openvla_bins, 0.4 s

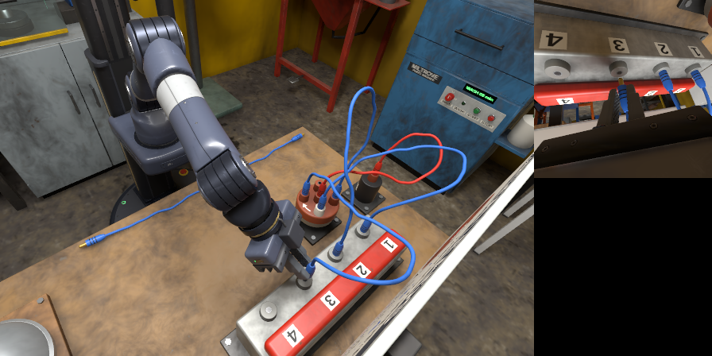R 65 159 546, 55 69 47, 35 -70 62, 14. Base. Camera 661, 7 -66 -74

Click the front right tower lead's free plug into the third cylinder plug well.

127 129 129 127 129 127 1 128 128 128
